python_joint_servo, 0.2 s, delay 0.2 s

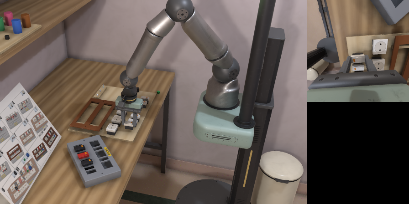R joints -41 35 -19 123 25 26 92, 423 173 60, 1 0 -100, 100 2 1, 41. Torso joints 529. Base. Camera 23 1431 996, 19 -83 -53, -97 -24 2
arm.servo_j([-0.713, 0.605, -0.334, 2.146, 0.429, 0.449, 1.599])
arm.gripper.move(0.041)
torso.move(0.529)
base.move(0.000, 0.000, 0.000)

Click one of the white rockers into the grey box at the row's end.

arm.servo_j([-0.746, 0.651, -0.319, 1.881, 0.317, 0.655, 1.522])
arm.gripper.move(0.031)
